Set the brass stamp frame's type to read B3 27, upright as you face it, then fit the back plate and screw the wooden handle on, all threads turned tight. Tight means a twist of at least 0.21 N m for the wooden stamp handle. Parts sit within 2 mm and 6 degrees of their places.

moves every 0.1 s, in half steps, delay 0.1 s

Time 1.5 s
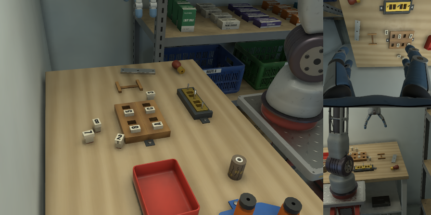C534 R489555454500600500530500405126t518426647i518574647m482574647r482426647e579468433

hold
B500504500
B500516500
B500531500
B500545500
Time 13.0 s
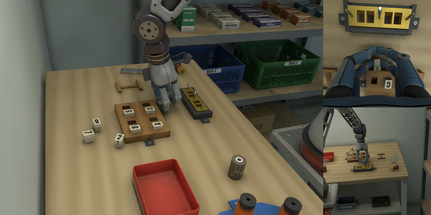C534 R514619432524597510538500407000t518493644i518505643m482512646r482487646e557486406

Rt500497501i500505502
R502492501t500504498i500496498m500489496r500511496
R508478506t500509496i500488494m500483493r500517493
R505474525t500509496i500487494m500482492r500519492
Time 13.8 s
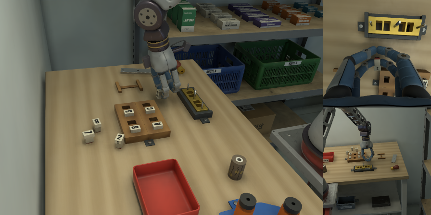C534 R512615446524597509538500407000t518492644i518507643m482513646r482487646e558487412

R487514560t500499500i500501500m500493497r500507497
R491520534t500506497i500492496m500485494r500514494
R496520516t500510496i500486494m500481492r500519492
R499516502m500481492r500519492
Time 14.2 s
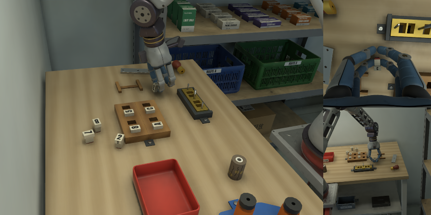C534 R511618455524597510538500407000t518493643i518506642m482512646r482487646e556490417

Rt500503499i500496499m500487495r500514495
R499502498t500495502i500506503m500497499r500503499
hold
Rt500497501m500496498r500504498
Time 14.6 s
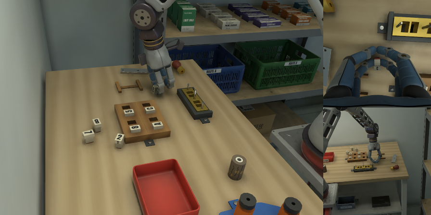C534 R510619455524597510538500407000t518491645i518507644m482513646r482487646e555491417

Rt500503498i500497498m500490496r500510496
Rt500502499i500498498m500492497r500508497
Rt500494501i500506500m500501499r500499499
Rt500485502i500516503m500510500r500490500
Rt500484502i500517503m500513501r500487501
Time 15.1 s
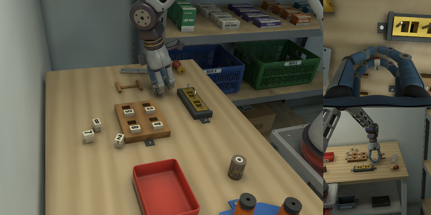C534 R510619455524597510538500407008t518487645i518511644m482514646r482486646e555491417

Rm500512501r500488501
Rm500506501r500494501
Rm500502500r500498500
hold
R498498501503500495500
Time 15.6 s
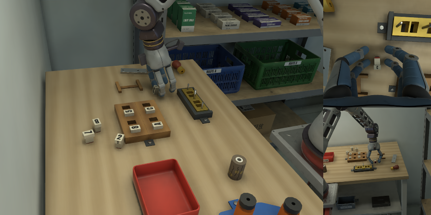C534 R510619455524597510538500407035t518474647i518525646m482526647r482474647e555491417

R496494499506500486500
R490490495510500472500
R486488494517500458500
R481492491522500448500
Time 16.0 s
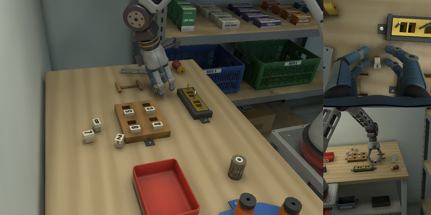C534 R510618454534593514538500407035t518474647i518526646m482526647r482474647e551494416

R479496492525500443500
R479502492523500443500
R481506491522500448500
R486510494518498457500
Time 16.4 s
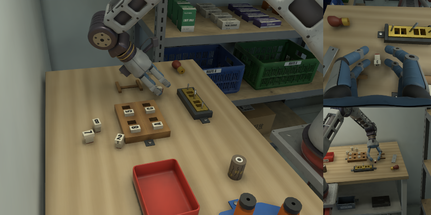C534 R507616453565571527538500408036t518474647i518526646m482526647r482474647e534511413

R490512495514498469500
R495508497507500481500
hold
hold
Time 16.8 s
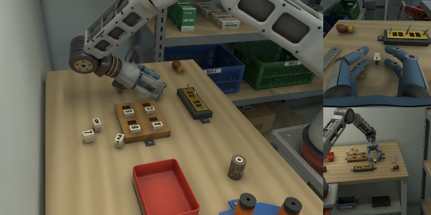C534 R505617452580551533539500408036t518474647i518526646m482526647r482474647e525525411

hold
R503500503t500504500i500497500m500496500r500504500
R505500503t500507500i500493500m500493500r500507500
R507500504t500510500i500490500m500490500r500510500
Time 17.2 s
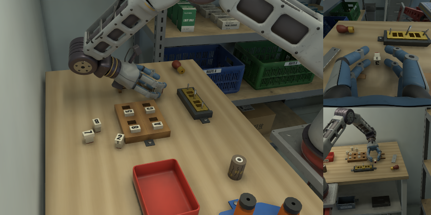C534 R505617453580550533539500408032t518476647i518524646m482524647r482476647e525525411

Rt500502499i500496499m500496499r500504499
R503500503t500507498i500490497m500490497r500511497
Rt500502500i500499500m500498500r500502500
Rt500503501i500498501m500498501r500502501
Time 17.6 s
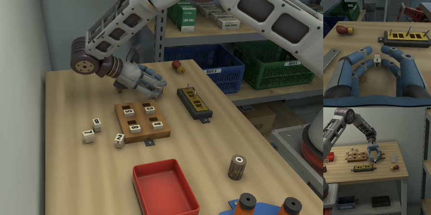C534 R506617453580550533538500408015t518484645i518515645m482515645r482485645e525525411

R500498500t500499500i500499500m500498499r500502499
R500484500497500503500t500505498i500491497m500490496r500511496
R501470502490502507500t500510495i500484493m500483492r500517492
R504464505476506518500m500483493r500517493
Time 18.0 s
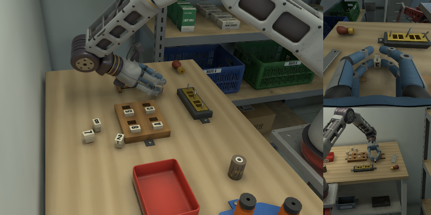C534 R506615453579552532538499408007t518487645i518510644m482515645r482486646e526524412

R504468507464508527500
R507466508455512538500t500501500i500499499m500488495r500512495
R507468508452514548500t500493503i500509504m500498500r500502500
R509472510456516557500i500509504m500499500r500501500
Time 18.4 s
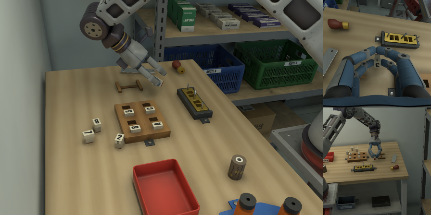C534 R507609454567574511534482408000t518491643i518505642m482514645r482486645e535511416

R509482508462518561500t500496501i500505502m500496498r500504498
R509492503471522563500t500505498i500494497m500488495r500512495
R509502502480524566500t500509496i500487494m500483493r500517493
R508508498493528567500r500517493
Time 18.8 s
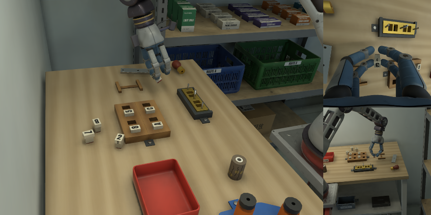C534 R507607454522596481531475408000t518491643i518506642m482514645r482486645e558492423

R507512494503534566500i500494497
R505520490514538561500t500497501i500504501m500493497r500507497
R505528490522540552500t500493503i500510504m500499500r500501500
R504538493520532534500
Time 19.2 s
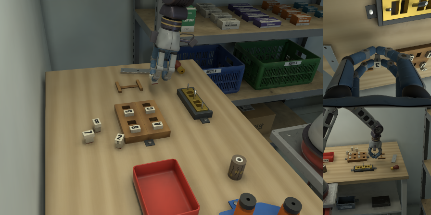C534 R507610453481597487517490402000t518490643i518506642m482515645r482486645e570483421

R503542497514522519500t500501500i500500501m500492497r500508497
R499538498507510508500t500508496i500489495m500484493r500516493
R500526500t500509496i500487494m500483493r500517493
R500514500
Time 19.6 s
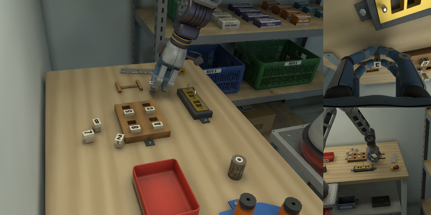C534 R507618452467595499504500400000t518491643i518505642m482514645r482486645e572481419

R500506500t500501500i500499499m500488495r500512495
Rt500493503i500509504m500498500r500502500
Rt500493503m500499500r500501500
Rt500497501i500504502m500495498r500505498
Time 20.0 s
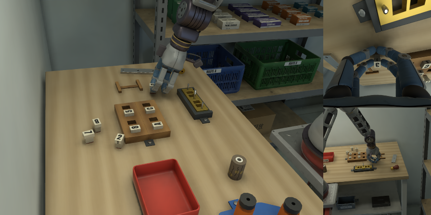C534 R507619452467595499505500400004t518488644i518508643m482515646r482485646e571482420

Rt500504498i500494497m500488495r500512495
Rt500502499i500496498m500492497r500508497
Rt500492501i500508501m500503500r500497500
Rt500483503i500521504m500513501r500487501
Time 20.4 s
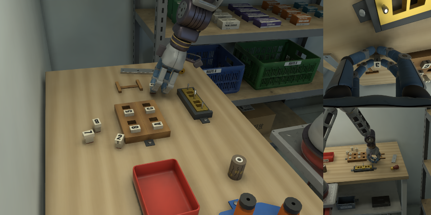C534 R507619452467595499505500400003t518488644i518507643m482515645r482486646e571482420

Rt500483502i500521503m500515501r500484501
hold
Rt500496500
Rr500498500
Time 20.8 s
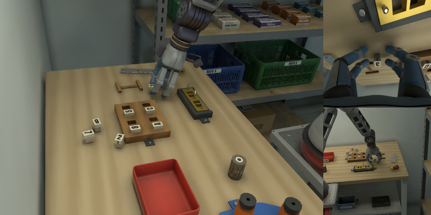C534 R507619452467595499505500400042t518470646i518528646m482529646r482471647e571482420

hold
R498486499501500496500
R498468499500500487500
R494454500499510482500
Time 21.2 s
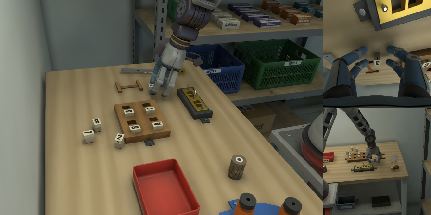C534 R507617452469595499505500400043t518470646i518530646m482530646r482470647e571482420

R490452503500526479500
R489458505500542479500
R488474508497558484500
R488490510497570488500
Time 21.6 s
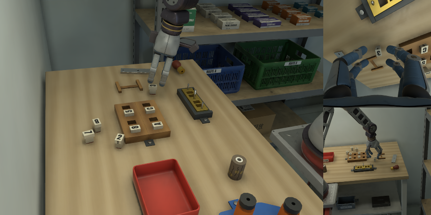C534 R505608453483599503483500401043t518470646i518530646m482530646r482470647e572479415

R490498509495574491500
R490498509495576491500
R490498509494576493500
R492498507494576493500
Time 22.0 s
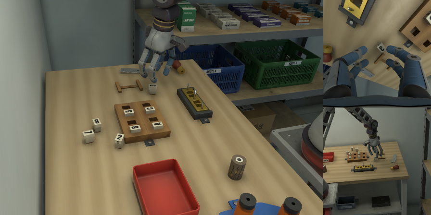C534 R504607455493600506436500423043t518470646i518530646m482530646r482470647e569481414

R493496506492576494500
R493498506493574496500
R495498506493570498500
R497498503493560498500
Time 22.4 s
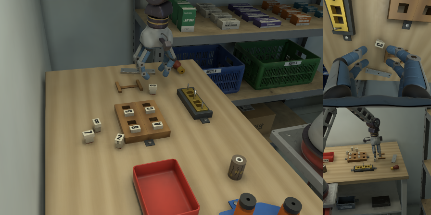C534 R502607457499600503404500472043t518470646i518530646m482530646r482470647e565484416

R498498501494546500500
R498500501496528499500
R500500500498512501500
hold
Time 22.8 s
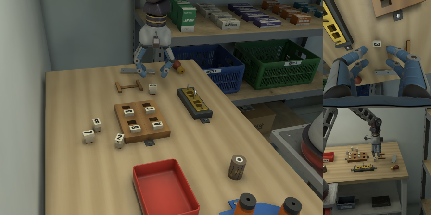C534 R502607457500600500400500495043t518470646i518530646m482530646r482470647e565485417

hold
hold
R500512500
R498526501
R499540502
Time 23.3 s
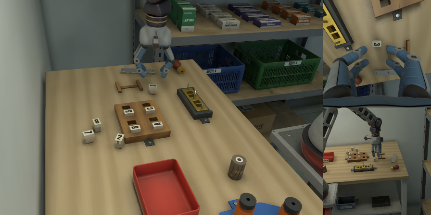C534 R502607457500600500400500495043t518470646i518530646m482530646r482470647e565485417

R499544502
R500540500
R500528500
R500516500
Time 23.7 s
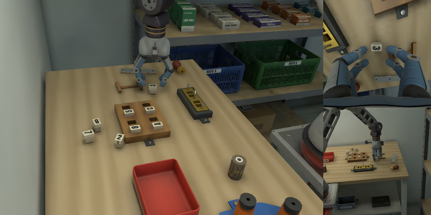C534 R502616457500600500400500495043t518470646i518530646m482530646r482470647e561488420

hold
hold
hold
Rt500503500i500497500m500497500r500503500
Rt500507500i500494500m500494500r500507500
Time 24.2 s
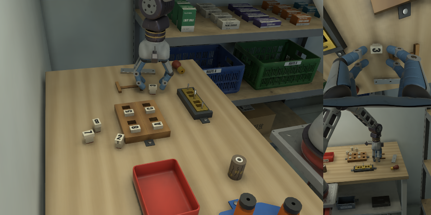C534 R502618457500600500400500495043t518470646i518530646m482530646r482470647e560489421

Rt500510500i500491500m500490500r500510500
Rt500511500i500489500m500489500r500511500
Rt500507500
Rt500503499i500495499m500495499r500506498
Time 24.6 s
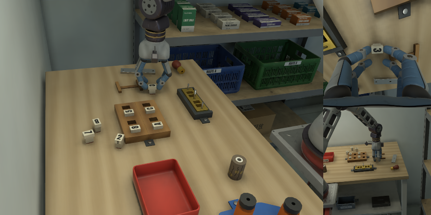C534 R502618457500600500400500495024t518481647i518520646m482520646r482480647e560489421

Rt500507497i500490496m500492497r500509496
Rt500511495i500485494m500487494r500513494
hold
Rt500512496i500484495m500492497r500508498
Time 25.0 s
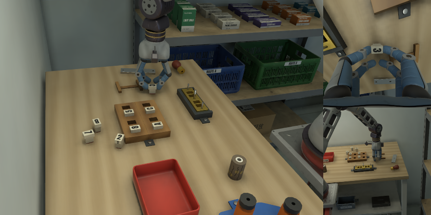C534 R502618457500600500400500495021t518482646i518519646m482507642r482493641e560489421

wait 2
Ri500484494
hold
R500490500
R502472499
R502444499
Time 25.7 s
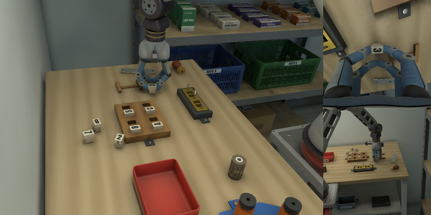C534 R502617457500600500400500495021t518482646i518519646m482507642r482494642e560489420

R504420499499498498500
R521416487500494500500
R554436469500488500500
R579462456500482500500
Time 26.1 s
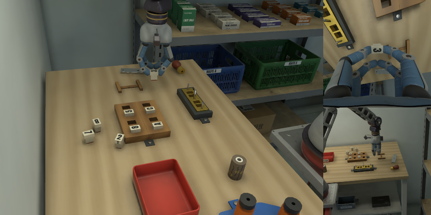C534 R505601455500600500400500492021t518482646i518519646m482507642r482494642e571480414

R591484448499478498500
R595498447499478498500
R593506447499478498500
R579522456500482500500
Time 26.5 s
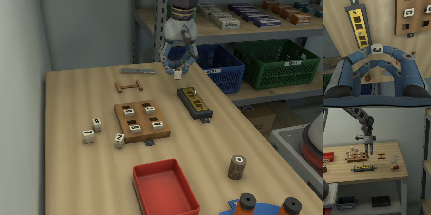C534 R521598446500600500402500479021t518482646i518519646m482507642r482494642e582473407

R555544467500488500500
R530556481499494498500
R512552492
R504534499
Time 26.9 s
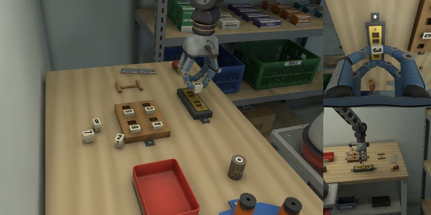C534 R534607438500600500405500470021t518482646i518519646m482507642r482494642e585472406

hold
R500502500
hold
hold
R501500502498498507500
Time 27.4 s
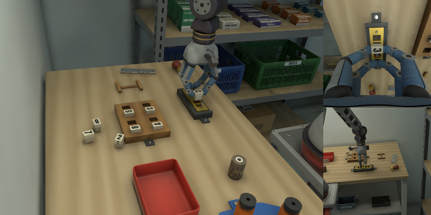C534 R534610438500600500405500470021t518482646i518519646m482507642r482494642e583473406

R501500502495498512500
hold
hold
R502504499
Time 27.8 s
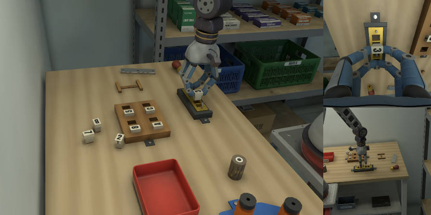C534 R534610439495600498405495469021t518482646i518519646m482507642r482494642e585472407

R502508499
R500514500
R498516501
R500518500
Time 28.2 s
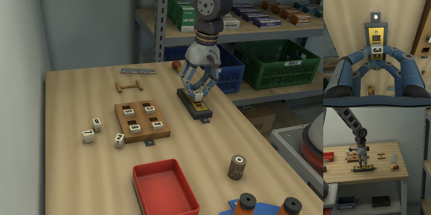C534 R534611439495600498405495469021t518482646i518519646m482507642r482494642e584473408

R500516500
R500510500
hold
hold
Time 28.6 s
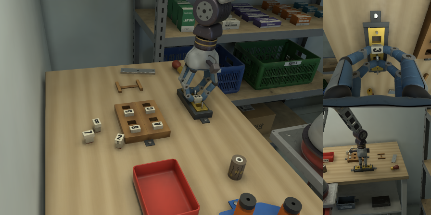C534 R534615439495600498405495469021t518482646i518519646m482507642r482494642e582474409

hold
Rt500506498i500492497m500498499r500502499
Rt500499500i500499500m500499500r500501500
Ri500501500m500501500r500499500
hold
Rt500500499i500501500m500501500r500499500
Rt500499500i500501500m500502500r500498500
Rt500495500i500505500m500506501r500494501
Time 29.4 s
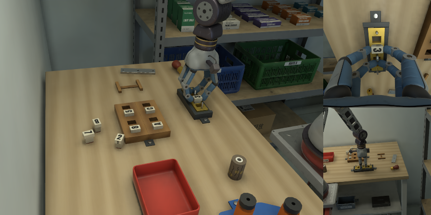C534 R534615439495600498405495469025t518480646i518521646m482508642r482493643e582474409

Rt500492501i500508500m500514503r500484503
Rt500491500i500509500m500517503r500481503
Ri500506500m500515503r500484503
Ri500502500
